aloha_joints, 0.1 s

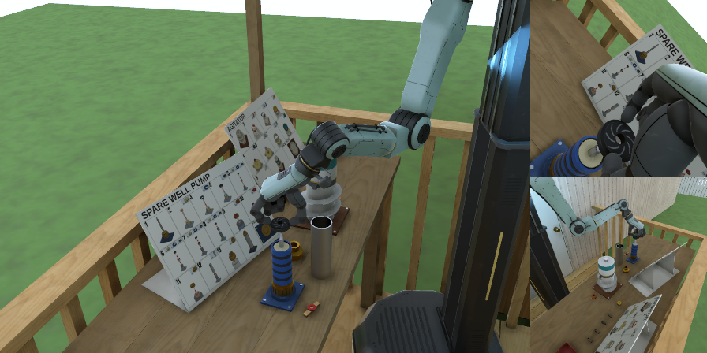R joints -47 18 93 -27 -85 44, 541 373 235, 0 0 -100, 100 -2 0, 29, tips 21 23 131, 22 87 131, 8 54 76, -13 52 68. Torso joints 840. Base. Camera 474 1443 994, 8 -86 -50, -100 -7 -4
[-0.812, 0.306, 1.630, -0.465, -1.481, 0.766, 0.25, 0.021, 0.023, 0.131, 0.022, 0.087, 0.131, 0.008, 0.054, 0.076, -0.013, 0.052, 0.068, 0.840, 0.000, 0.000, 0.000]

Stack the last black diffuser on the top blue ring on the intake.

[-0.820, 0.299, 1.595, -0.469, -1.440, 0.797, 0.12, 0.022, 0.031, 0.129, 0.023, 0.079, 0.129, 0.008, 0.054, 0.076, -0.013, 0.052, 0.068, 0.840, 0.000, 0.000, 0.000]
